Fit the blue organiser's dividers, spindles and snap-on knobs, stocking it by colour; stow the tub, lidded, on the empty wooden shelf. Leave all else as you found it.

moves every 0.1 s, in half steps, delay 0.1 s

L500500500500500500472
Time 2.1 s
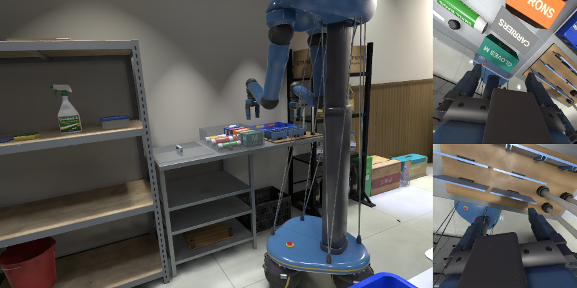C513 R637578720500600500569500573094e654541645 L555566694500600500569500573094e570533619

R492488518505506502500 L490504493502506501500
R481468546512516508500 L475514482502516501460
R470448572518526513500 L467520476504530502460
R464438591528538517500 L465520476505544502460
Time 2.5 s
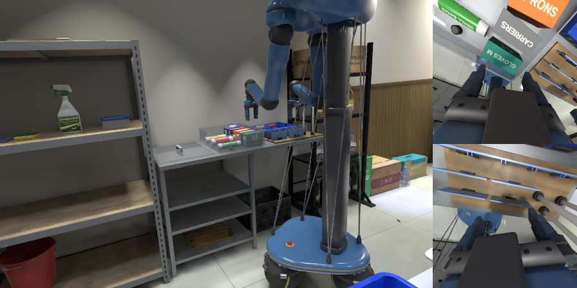C513 R634573727496600506575499567094e654541649 L552568691500600501575499566072e569533617

R460432600533544519500 L469518477507552503464
R461430603535546520500 L472518474508554506500
R466436592529538517500 L476516474508556506500
R472448573520528513500 L481514474506558505500
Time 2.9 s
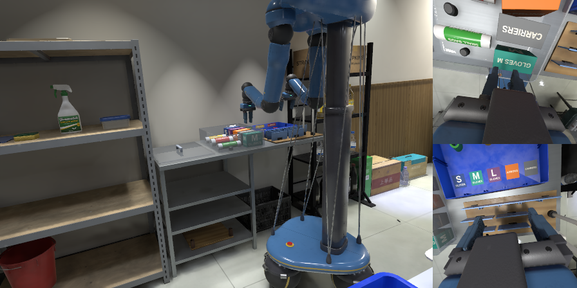C513 R625559749489594532592498538094e651542661 L545572686498600508595499533028e568537610

R482466545512516508500 L484510473507556503500
R494486519 L484508473507556503500
R500498504502500501500 L483508470506556505500
R501498498 L481506470506554505500
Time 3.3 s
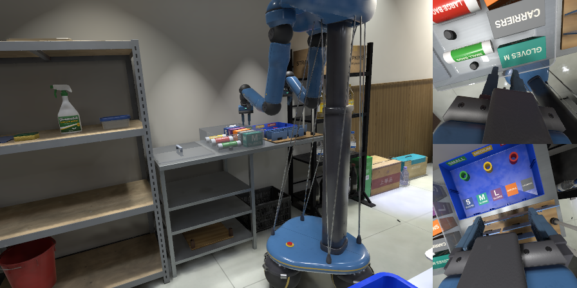C513 R622553757488591540596500529094e648541668 L541574680500599514599501490028e569539602

L478504471507546503500
L474506469505534502500
L479504478504520502500
hold
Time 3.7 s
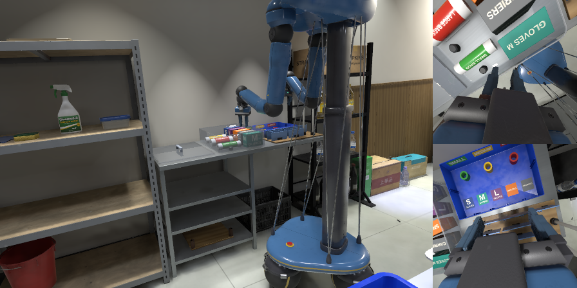C513 R622552757488591540596500529094e648541668 L536576673502598518591505460028e570540595

L498500499
hold
hold
B501498495
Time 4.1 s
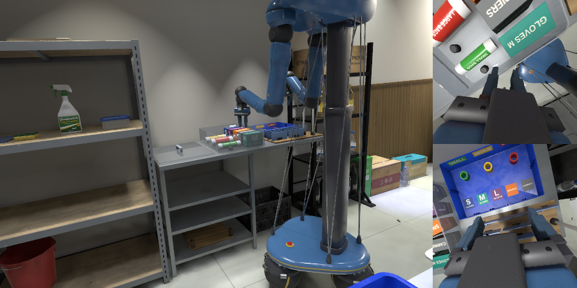C513 R622553757488591540596500529094e648541668 L535576673503598518591505459028e570541594

R500500500 B502494482
B504488466
B506483451
B507479441
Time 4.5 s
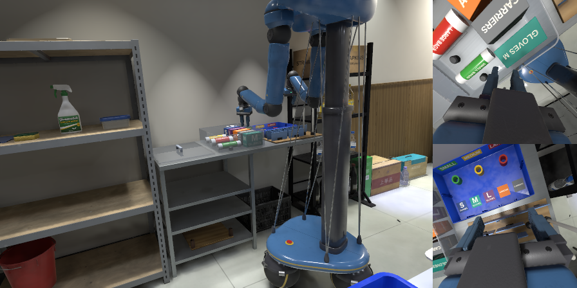C513 R638552761492591542598500520094e656541671 L544576685505598518587505450028e571541604

B507477435
B507477434
B507479438
B506482447
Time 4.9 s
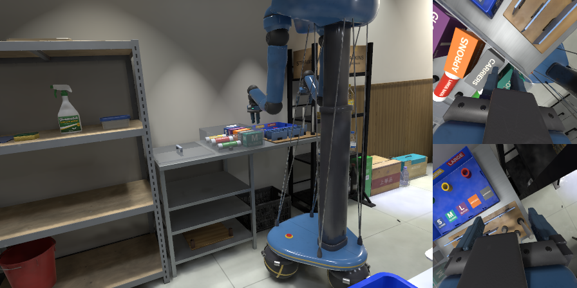C513 R670553766499591542600500502094e670541673 L564576709507598517577505436028e575540621

B504486460
B503492476
B502497489
B503497488
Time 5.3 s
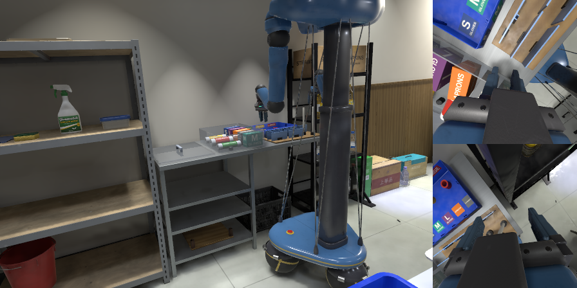C513 R690553766503591542600500491094e681541673 L579576720509598516569505428028e581540634

B506493474
B511488456
B514484443
B516481436
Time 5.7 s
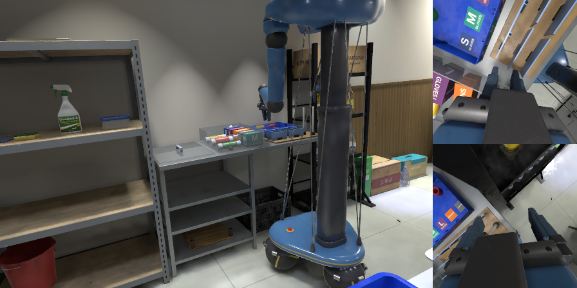C513 R704552764508590542598500482094e686541673 L588576729511598516562505422028e583541641

B516480434
B516481437
L498498495 B513484445
B510489457
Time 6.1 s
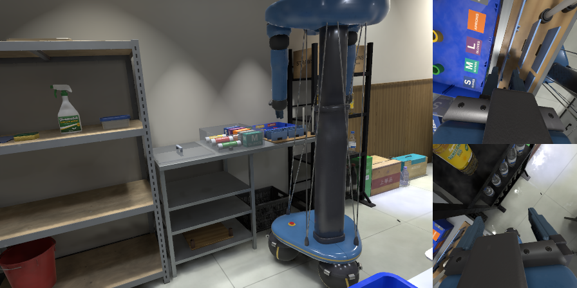C513 R737553760515591539593500463094e701541673 L617576748513598512545505411028e593540662

B506493472
B502497488
hold
hold
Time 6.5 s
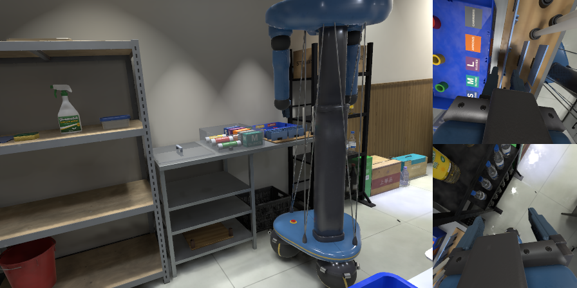C513 R748553755518591538590500457094e707541671 L628576752514598512539505408028e599540670

hold
hold
hold
hold
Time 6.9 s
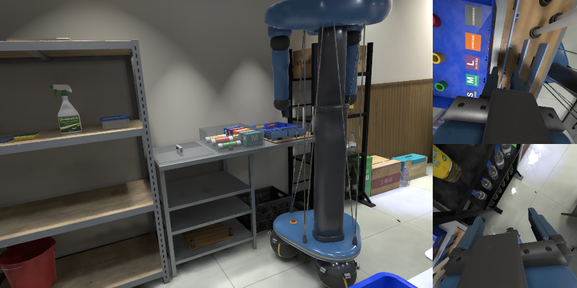C513 R747552755518591538590500457094e707541671 L627576751514598512539505408028e599540670

hold
hold
hold
L498520499
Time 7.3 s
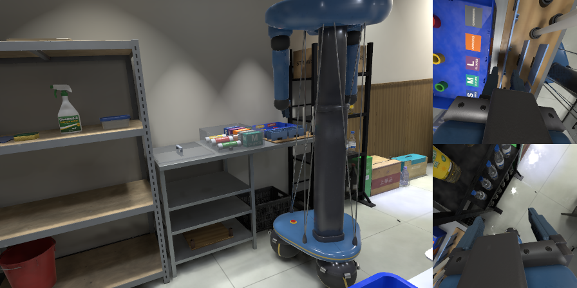C513 R747553755518591538590500457094e707541671 L627576751514598512539505408028e599541670

L498544499
L498554499
L498554499
L498554499500502500500
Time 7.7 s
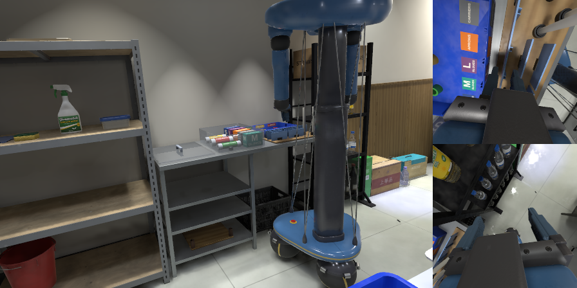C513 R747553755518591538590500457094e707541671 L627585751514598512539505408028e598541668

L498552499
L499552502
L499548502
L499536502
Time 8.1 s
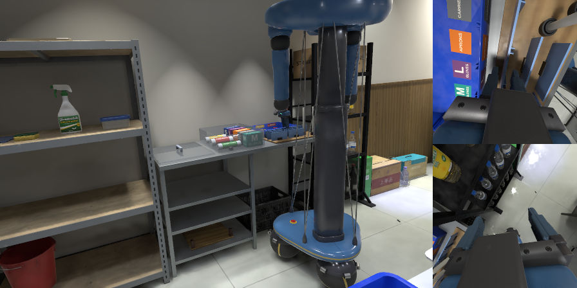C513 R747553755518591538590500457094e707541671 L626597751514598511538505408028e598541667

L499522502
L500510500
hold
hold
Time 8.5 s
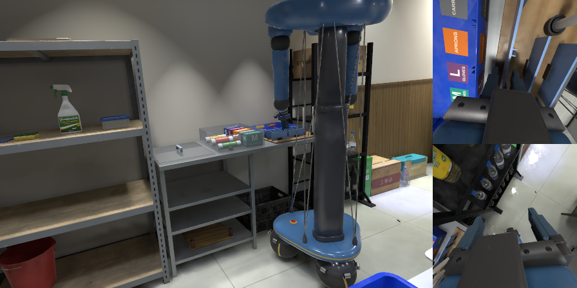C513 R747553755518591538590500457094e707541671 L626601752514598511538505408028e598541667

L500498500500500500472
hold
hold
hold
hold
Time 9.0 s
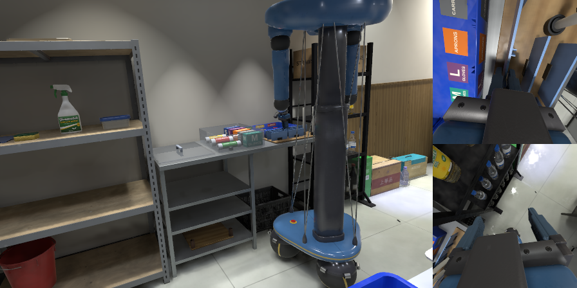C513 R747553755518591538590500457094e707541671 L626601752514598511538505408007e598541667

hold
hold
hold
L501476498
L498452499
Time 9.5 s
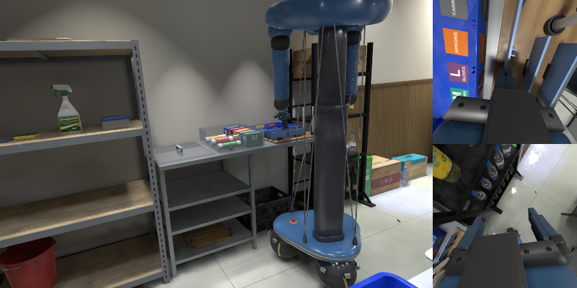C513 R747553755518591538590500457094e707541671 L626601752514598511538505408003e598541668

L491438509
L482432525
L467432549498500499500
L451442570496498498500
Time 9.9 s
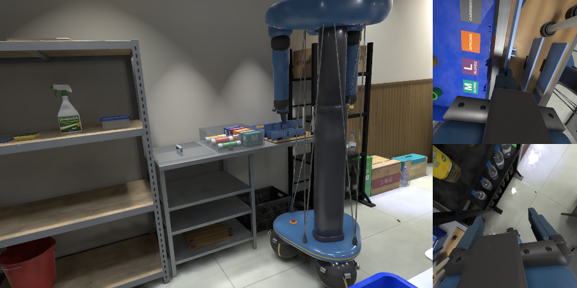C513 R747553755518591538590500457094e707541671 L622585757515598511538505408003e598540673

L442462586496498498500
L440484591498498499500
L437496592498498499500
L437502592498498499500
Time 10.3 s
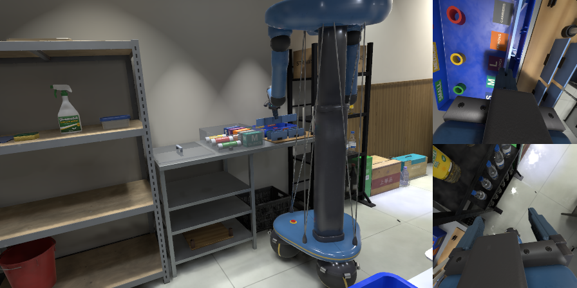C513 R747553755518591538590500457094e707541671 L611580774516598509540502408003e597536688

L443506584498498499500
L450508572
L468520547
L486528522
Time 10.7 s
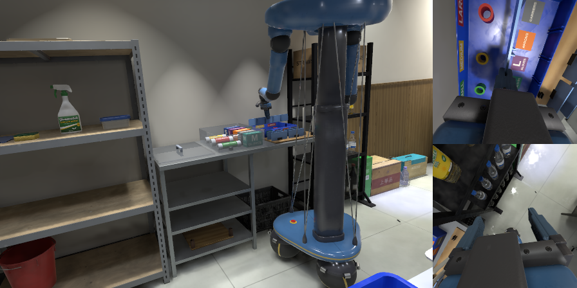C513 R747553755518591538590500457094e707541671 L598582792517598507540500409003e593526706

L496520505500500500500
L500506500
hold
hold
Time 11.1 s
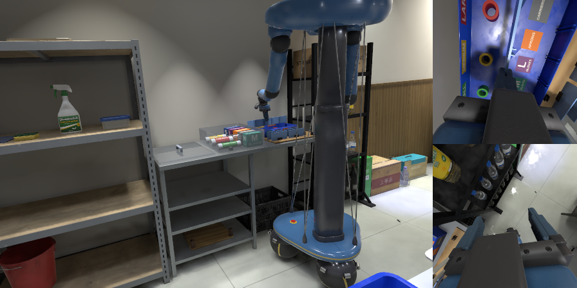C513 R747553755518591538590500457094e707541671 L597586793517598507540500409003e592523709

hold
L497498497
L494498495501502503500
L494500495
L497504497500500500500
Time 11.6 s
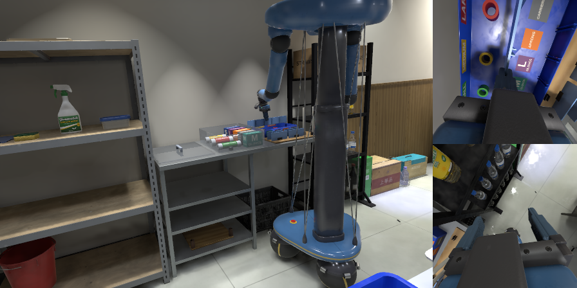C513 R747553755518591538590500457094e707541671 L597586793516598507540500408003e592524709

L498508499
L500510500
L502508501
L504504502
